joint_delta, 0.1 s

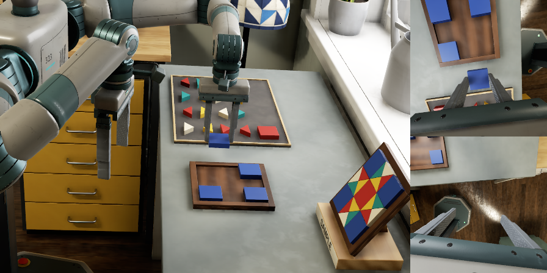R joints 108 69 -72 132 -61 110 -111, 381 -352 227, 0 0 -100, 0 -100 0, 128. L joints 96 28 -91 108 95 -90 2, 557 84 70, 0 1 -100, -98 -21 0, 55. Torso joints 635. Camera 706 -1547 967, -10 87 -48, 98 16 8

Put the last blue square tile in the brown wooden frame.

R499501500501499499500500 L497421493471493516554495 T501
